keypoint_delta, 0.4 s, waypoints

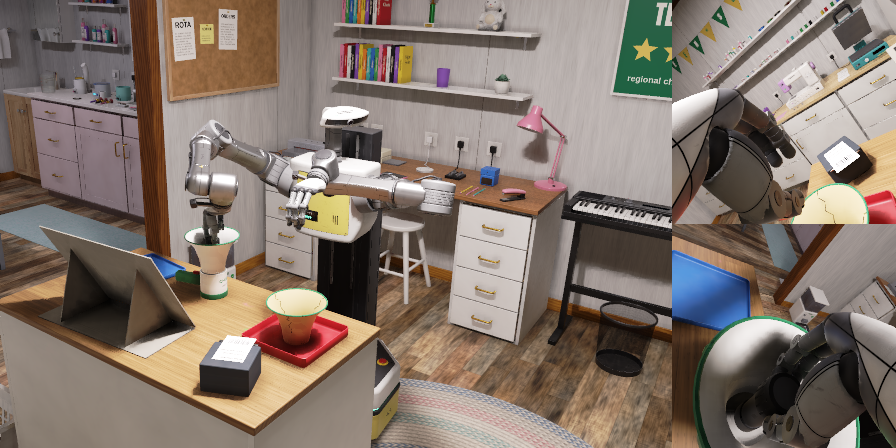R -353 705 1801, 0 100 0, -37 0 93, 34, tips 14 25 134, 27 75 135, 7 75 135, -11 46 60. L -92 582 1652, -15 87 -48, 26 50 82, 32, tips 15 -26 134, 25 -75 135, 7 -75 135, -11 -76 131. Base. Camera 881, 1 33 94, 100 -3 0

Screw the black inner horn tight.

R500508499462499516540499485t504540485i497480494m499480493r500499501 L499500499502503504500499497t500501500i500500499r500500500 B500500500
